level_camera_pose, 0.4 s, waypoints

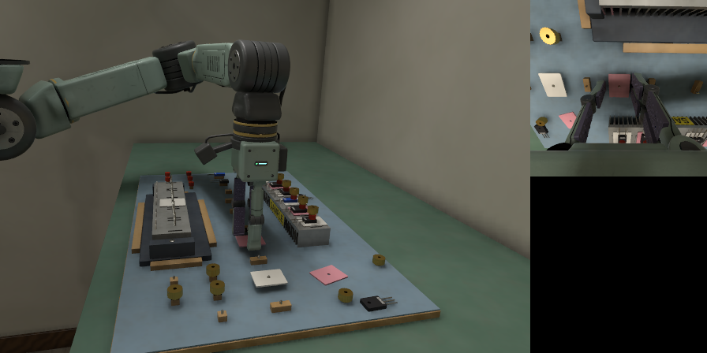R -11 253 530, -1 100 0, -27 0 96, 42. Base. Camera 292, 1 29 96, 100 -5 0
R497563383499600500473500596042 B500500500

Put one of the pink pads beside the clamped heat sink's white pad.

R497564383
